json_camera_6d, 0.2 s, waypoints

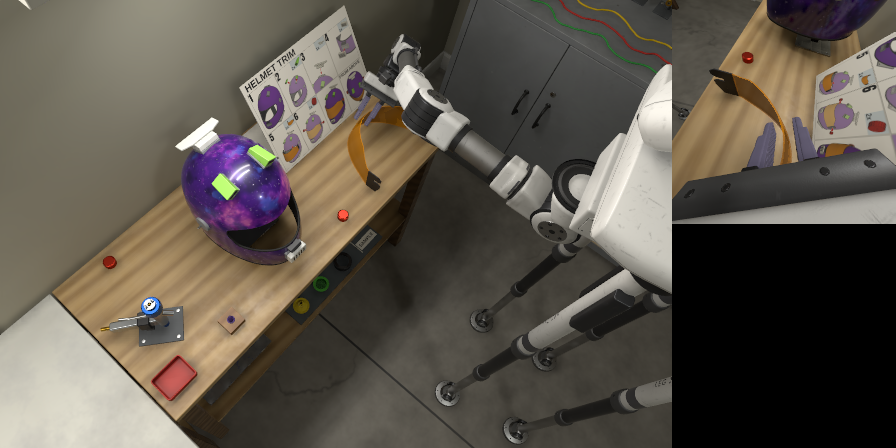R 77 -305 1513, -52 80 31, -85 -48 -21, 25. Base. Camera 2083, 5 -44 -89
{"arm": {"position": [0.077, -0.305, 1.513], "rotation": [0.016, 0.375, -0.927, -0.854, -0.477, -0.207], "gripper": 0.025}, "base": [0.000, 0.000, 0.000]}

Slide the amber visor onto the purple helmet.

{"arm": {"position": [0.077, -0.303, 1.517], "rotation": [0.016, 0.375, -0.927, -0.854, -0.477, -0.207], "gripper": 0.000}, "base": [0.000, 0.000, 0.000]}
